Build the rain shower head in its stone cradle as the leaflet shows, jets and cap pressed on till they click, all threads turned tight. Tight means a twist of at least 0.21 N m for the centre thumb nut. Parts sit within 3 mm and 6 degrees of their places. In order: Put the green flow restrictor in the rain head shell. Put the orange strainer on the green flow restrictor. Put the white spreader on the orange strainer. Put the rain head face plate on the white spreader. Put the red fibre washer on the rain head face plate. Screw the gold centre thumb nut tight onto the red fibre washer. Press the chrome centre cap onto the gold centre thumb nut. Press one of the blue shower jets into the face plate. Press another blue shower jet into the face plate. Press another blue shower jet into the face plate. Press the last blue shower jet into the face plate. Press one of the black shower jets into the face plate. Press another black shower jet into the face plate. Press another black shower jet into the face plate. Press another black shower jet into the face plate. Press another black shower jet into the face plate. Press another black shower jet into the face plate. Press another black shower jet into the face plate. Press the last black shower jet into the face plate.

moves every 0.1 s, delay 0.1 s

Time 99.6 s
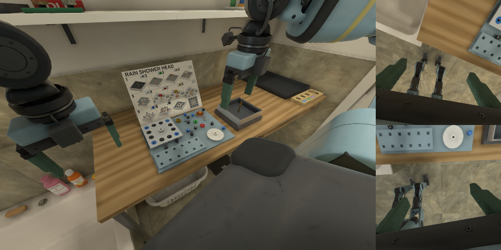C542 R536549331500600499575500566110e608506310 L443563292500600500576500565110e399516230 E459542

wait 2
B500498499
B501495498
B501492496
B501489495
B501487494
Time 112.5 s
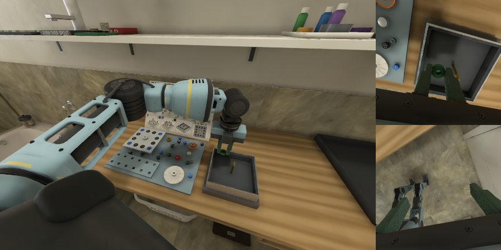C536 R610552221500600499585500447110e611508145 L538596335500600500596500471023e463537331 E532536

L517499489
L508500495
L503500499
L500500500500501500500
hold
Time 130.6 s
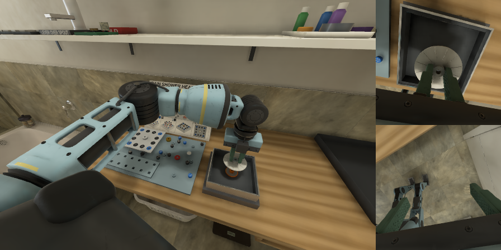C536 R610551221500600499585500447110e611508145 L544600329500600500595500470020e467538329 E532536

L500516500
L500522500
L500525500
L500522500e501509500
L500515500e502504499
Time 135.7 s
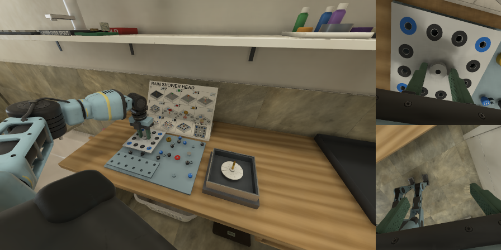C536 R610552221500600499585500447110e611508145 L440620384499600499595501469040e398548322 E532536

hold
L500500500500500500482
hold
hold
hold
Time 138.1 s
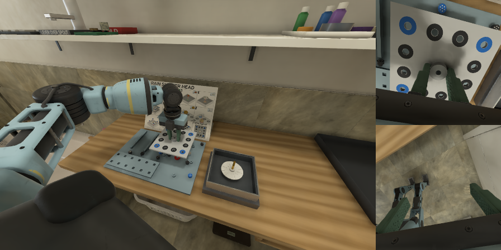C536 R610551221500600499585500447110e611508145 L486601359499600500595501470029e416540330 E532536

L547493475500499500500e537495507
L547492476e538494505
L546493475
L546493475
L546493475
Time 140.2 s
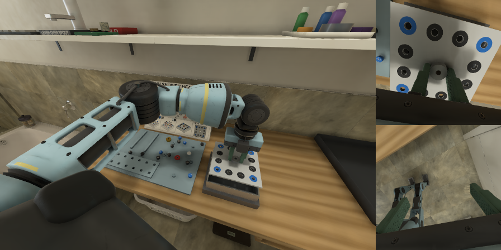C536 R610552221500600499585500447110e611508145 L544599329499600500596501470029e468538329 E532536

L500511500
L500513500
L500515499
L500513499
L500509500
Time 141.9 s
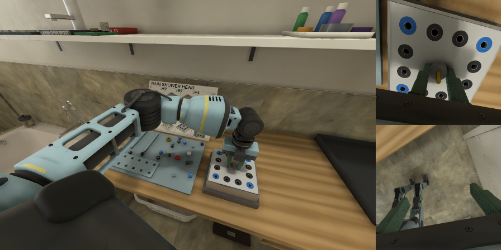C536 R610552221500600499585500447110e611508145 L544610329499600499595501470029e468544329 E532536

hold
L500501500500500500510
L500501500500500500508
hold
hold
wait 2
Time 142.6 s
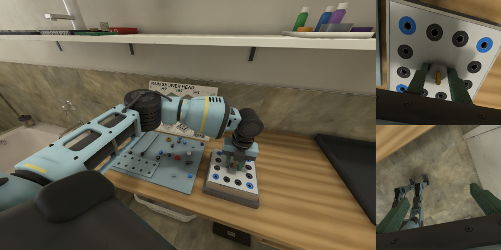C536 R610552221500600499585500447110e611508145 L544610329499600499595501470037e468544329 E532536

L499490500
L499479500
L500472500e497484500
L498473500e497483500
L488481505e487488503
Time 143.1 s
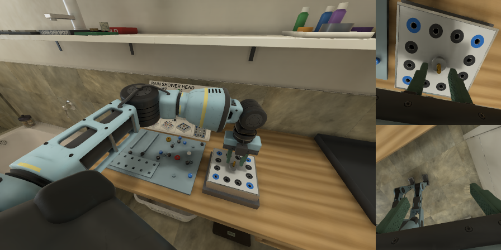C536 R610551221500600499585500447110e611508145 L544601329499600499596501470037e468540329 E532536

L475490511e474495507
L463501516e463500509
L456510518e457502508
L454514518
L453515519
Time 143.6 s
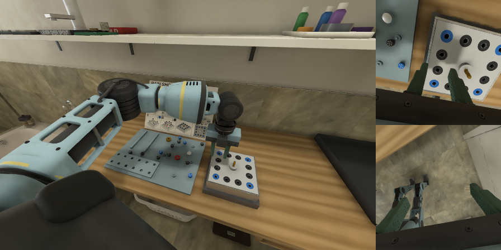C536 R610551221500600500585500447110e612509145 L527600336499600499596501470037e453538333 E532536

L453515519500499500500
L454514519
L454515519
L454515519e459504494
L457517518
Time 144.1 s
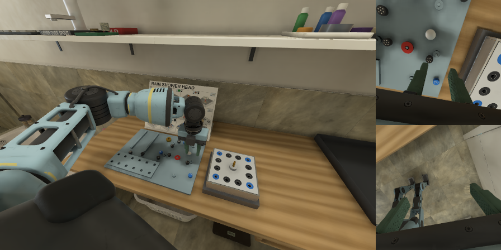C536 R610552221500600499585500447110e612509145 L501608346499600499596500471037e429543333 E532536

L462518516
L473520511
L484519506
L493511503
hold
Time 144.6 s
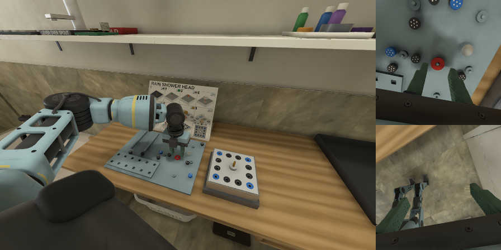C536 R610552221500600499585500447110e612508145 L486618352499600499596500471037e415546330 E532536

L500500500
hold
L501501500
L501507500
L501513500
L501514500
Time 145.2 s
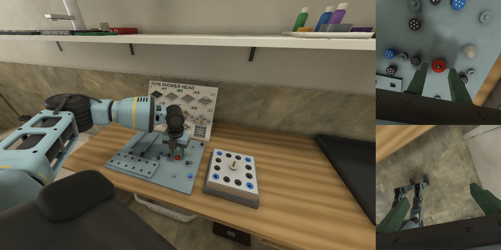C536 R610552221500600499585500447110e611508145 L486620352499600499596501471037e415547330 E532536

L501510501
L500505501
hold
hold
L500500500500500500486
hold
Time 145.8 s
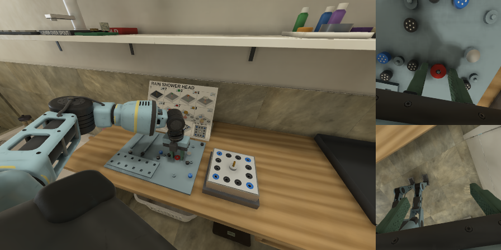C536 R610552221500600499585500447110e611508145 L486624352499600499596501471037e416549330 E532536

hold
hold
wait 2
L500492500
L502483499e499490500
L508475496
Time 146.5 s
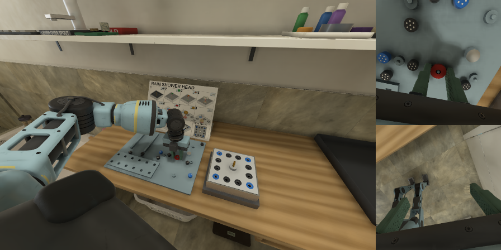C536 R610552221500600499585500447110e611508145 L486623352499600499596501471027e416549330 E532536

L517472493
L530473488
L541478483
L547482481e539489507
L548484481
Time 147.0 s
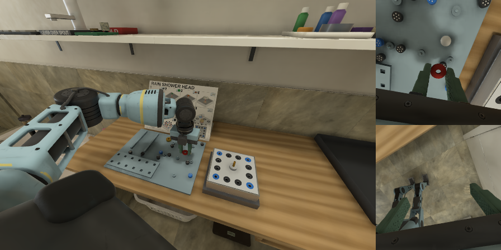C536 R610551221500600499585500447110e612508145 L499609347499600499596501471027e424543332 E532536

L549484480
L548485480500501499500
L548485480
L548486481e546492495
L546489481e545491492
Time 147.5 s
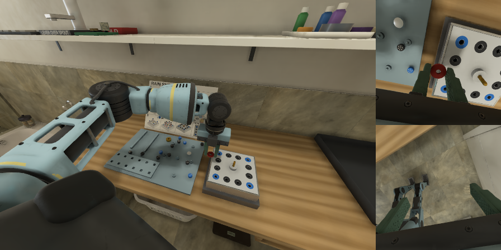C536 R610551221500600499585500447110e611508145 L525601337499600500596500470027e448539333 E532536

L540493483
L530499488
L518508493
L508507497
L502502499
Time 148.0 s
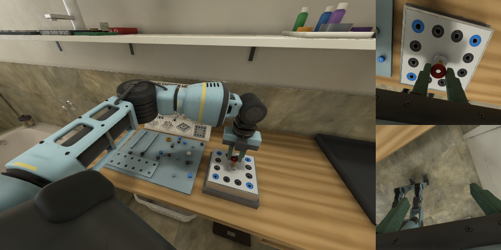C536 R610552221500600499585500447110e611508145 L543599329499600500596500470027e467538329 E532536

hold
hold
L500502501
L500505501
L500507500
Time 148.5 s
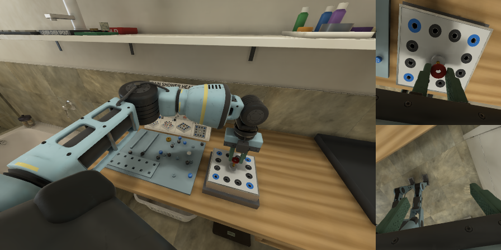C536 R610551221500600499585500447110e611508145 L544600329500600500596500470027e467538329 E532536

L500507500
L500510500
L500514500
L500514500
L500511500
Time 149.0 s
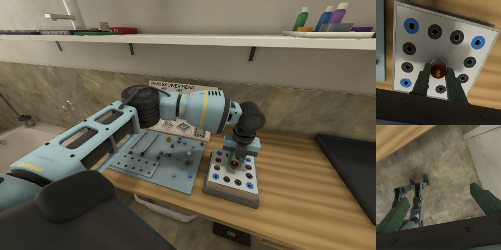C536 R610551221500600499585500447110e611508145 L544605329500600500596500470027e468541329 E532536

L500506500
L500502500
hold
hold
L500501500500500501510
L500501500500500500509
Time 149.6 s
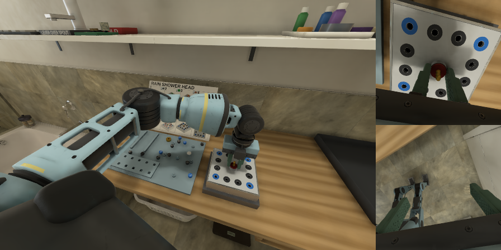C536 R610551221500600499585500447110e611508145 L544607329500600500596500470027e468543329 E532536

L500501500500500500500
hold
hold
hold
L500482500
L498466501500500500503e496480500
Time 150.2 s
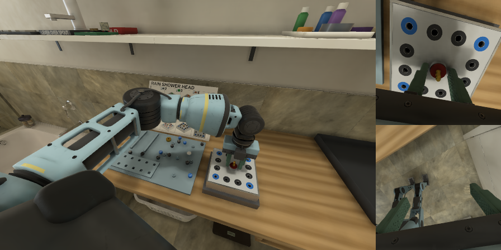C536 R610551221500600499585500447110e611508145 L544608329499600500595501470036e468543329 E532536

L488469509500499500500e487482503
L476486518500497500500e477492506
L466498528500494500500e467499508
L460506533500491500500e462502508
L457512533500489500500e461506507
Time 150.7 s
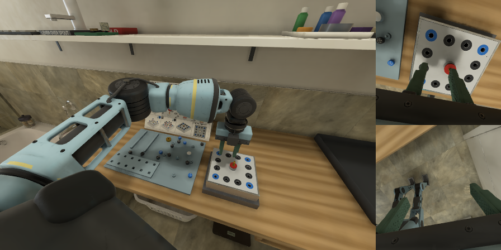C536 R610551221500600500585500447110e611508145 L535597336500600500597500475039e459537332 E532536

L458510533500487500500e463506505
L458510534500486500500e466505503
L457512534500485501500e467507501
L457510534500485500500e468505499
L458510533500485500500e471504498
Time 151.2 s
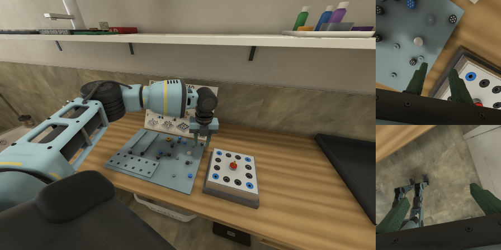C536 R610551221500600500585500447110e611508145 L512603354499600500600501499039e438540334 E532536

L457511534500486500500e472504497
L457511534500486500500
L458510534501487500500
L459511533501488501500
L461513531500490501500
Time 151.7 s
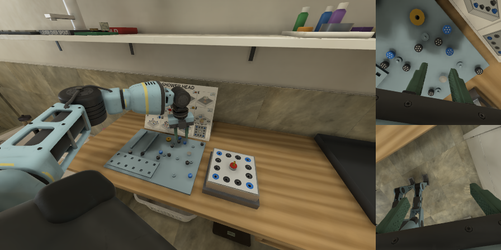C536 R610551221500600499585500447110e611508145 L489608372500600500597500526039e424543332 E532536

L464515528500492500500
L474518521
L484518513e499505500
L493511506
hold
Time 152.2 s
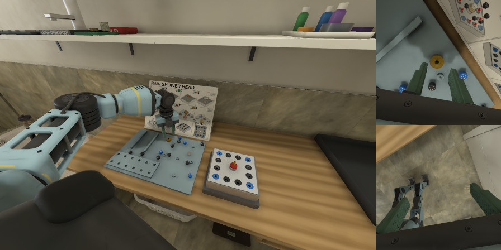C536 R610551221500600499585500447110e611508145 L472618385499600499593501537039e420547331 E532536

L500500500
hold
hold
hold
L500504499500504500500
L500507498500508500500
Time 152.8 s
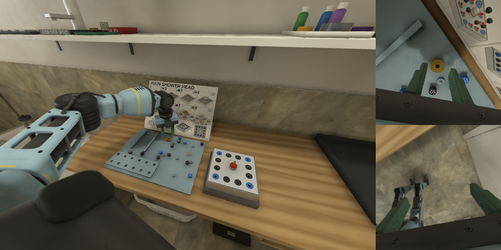C536 R610551221500600499585500447110e611508145 L472618386499600500593501536039e420547331 E532536

L500509499500510500500
L500508499500510500500
L500510499500506500500
L500512500
L500509500
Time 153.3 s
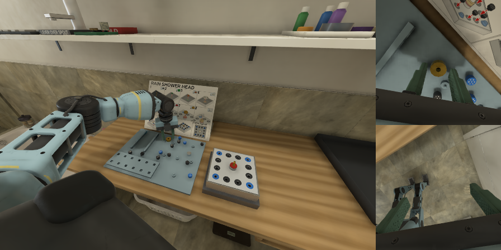C536 R610551221500600499585500447110e611508145 L472623385499600500598501522039e420549331 E532536

hold
hold
L500500500500500500483
hold
hold
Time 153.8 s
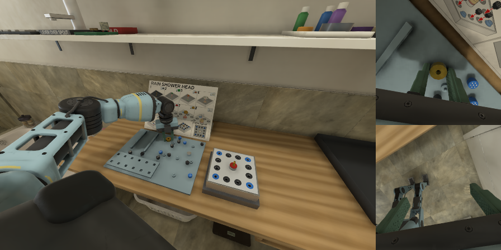C536 R610551221500600499585500447110e611508145 L472624385499600500598501522028e420550331 E532536

L500500500
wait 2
L500492500
L501484499
L505475496500499500500
L511471491500497500500
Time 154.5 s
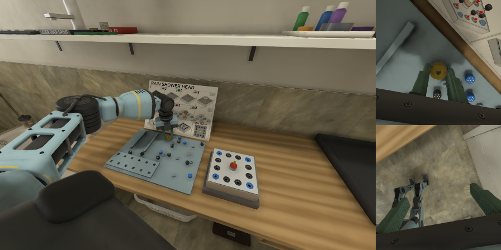C536 R610551221500600499585500447110e611508145 L472620385499600500597501522028e420549331 E532536

L523472483500494500500e504485501
L533479475500491500500e509486502
L539484470500488500500
L539488468499486500500
L540489468499485500500
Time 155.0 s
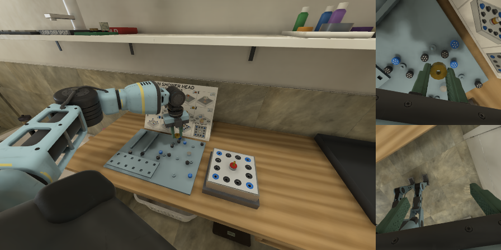C536 R610551221500600499585500447110e611508145 L487608373499600500593501538028e422543332 E532536

L541490469500484500500e523493503
L541490469500483500500e526492503
L540490468500483500500e526492502
L539492468499484500500e527493501
L540489469500484499500
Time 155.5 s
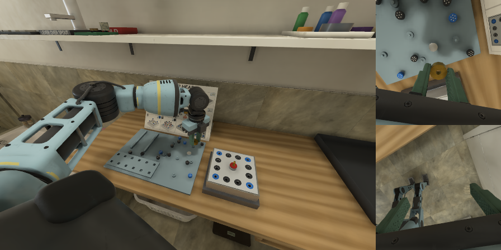C536 R610551221500600499585500447110e611508145 L509603356499600500577501564028e435540334 E532536

L540490469500484500500
L540490469500485500500
L541490469500486500500
L540491469500487499500e537494494
L536494471500491499500e534492492
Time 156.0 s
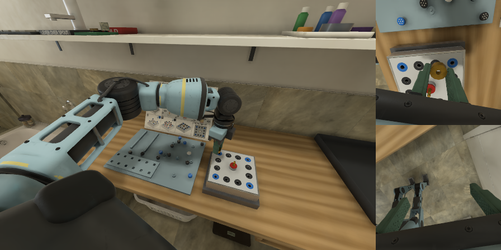C536 R610551221500600499585500447110e611508145 L533597337499600500555501584028e457536332 E532536

L532497475500494500500
L524503482
L514510489
L506507496
hold
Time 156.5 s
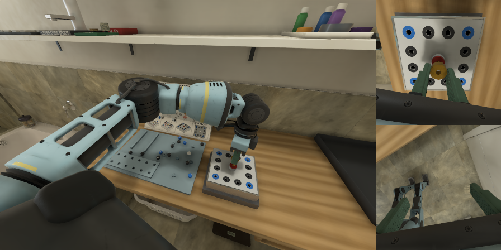C536 R610552221500600499585500447110e611508145 L544599329499600500550501587028e468536329 E532536

hold
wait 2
L500500500500499500500
L499501500
L499502500
L499504500
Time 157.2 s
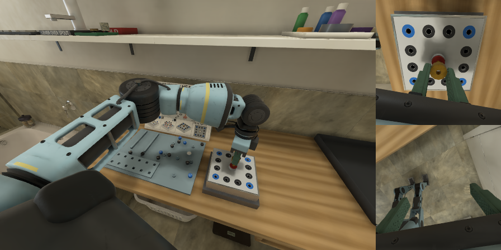C536 R610552221500600499585500447110e611508145 L544599329499600500549500587028e468537329 E532536

L500506500
L500508500
L500509500
L500509499
L500509500
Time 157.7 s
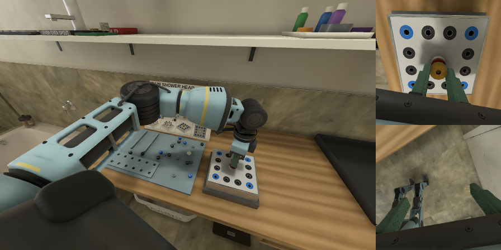C536 R610552221500600499585500447110e611508145 L544603329499600500549501587028e468539329 E532536

L500506500
hold
hold
L500502500500523500500
L500502500500546500500e499503501
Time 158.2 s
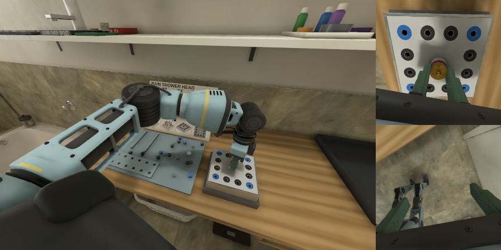C536 R610552221500600499585500447110e611508145 L544605329499600500549500587028e468540329 E532536

L500501500500556500500
L500501500499556500500e500502500
L500501500499556500500
L500501500500556500500
L500501500500556500500e500502500
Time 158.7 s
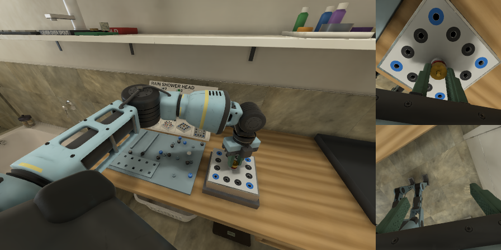C536 R610551221500600500585500447110e611508145 L544605329499600500599501510027e468541329 E532536

L500501500500556500500
L500501500500555500500
L500502500500555500500e501500500
L501502500500555500500
L501502500500556500500
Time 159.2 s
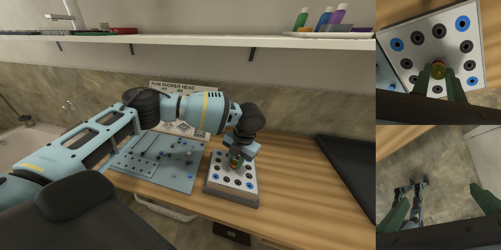C536 R610552221500600499585500447110e612508145 L544605329499600500560500420027e468542329 E532536

L501502500500556500500
L501502500500556500500e500501500
L501502500499556500500
L501502500500556500500
L501502499500556500500e500501500
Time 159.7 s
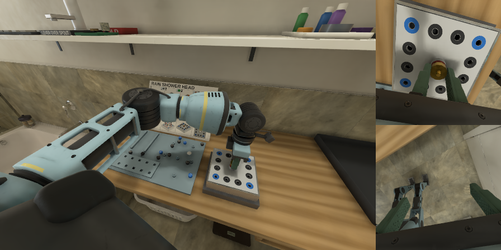C536 R610552221500600499585500447110e612508146 L544605329499600500461500408027e468543330 E532536

L501502499500555500500
L501502499500555500500
L500502499499555500500e500502500
L500502499499556500500
L500502499500556500500
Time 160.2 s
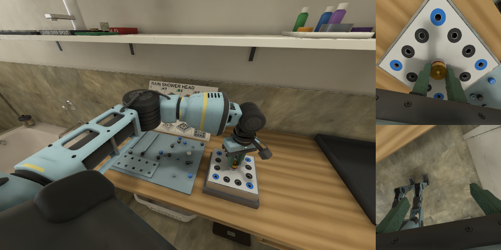C536 R610552221500600499585500447110e612508145 L544605329499600500400499496027e468544329 E532536

L500502499500555500500e500501500
L500502499499553500500
L500502499499545500500
L500501499500533500500
L500501499500523500500
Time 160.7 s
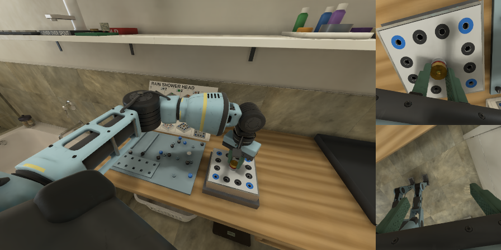C536 R610552221500600499585500447110e612508145 L544605329499600500433500574027e468545330 E532536

L500502499500516500510
L500502499500509500509
L500501500
hold
L500500500500496500500e500496500
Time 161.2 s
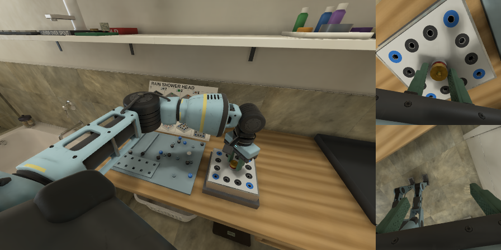C536 R610552221500600499585500447110e611508145 L544606329499600500454500589036e468546330 E532536

L499500500500477500500e501496500
L500499500500457500500
L500499500500447500500
L500500500500445500500e501498500
L500500500500445500500
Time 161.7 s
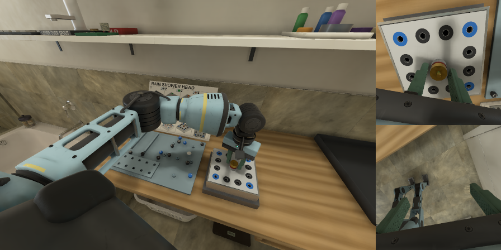C536 R610552221500600499585500447110e611508145 L544606329499600500415499553036e468545330 E532536

L500500500500446500500
L500500500500446500500e501498500
L500500500500445500500
L500500500500445500500e501497500
L500501500500445500500
